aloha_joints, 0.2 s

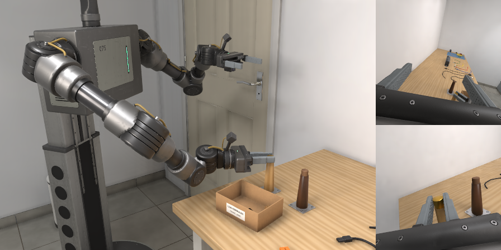R joints 65 7 -127 72 55 -42 -106, 677 33 122, 90 44 -2, 44 -90 0, 21. L joints 23 49 0 139 -47 -37 -95, 545 277 389, 91 -40 -7, -41 -91 -3, 110. Torso joints 772. Camera 840 -994 586, -38 87 -32, 92 39 -3
[0.410, 0.848, 0.002, 2.426, -0.825, -0.640, -1.665, 1.00, 1.136, 0.125, -2.221, 1.263, 0.954, -0.727, -1.847, 0.19, 0.772]

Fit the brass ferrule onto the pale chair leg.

[0.412, 0.846, -0.001, 2.421, -0.825, -0.639, -1.669, 1.00, 1.137, 0.128, -2.217, 1.269, 0.933, -0.731, -1.839, 0.00, 0.772]
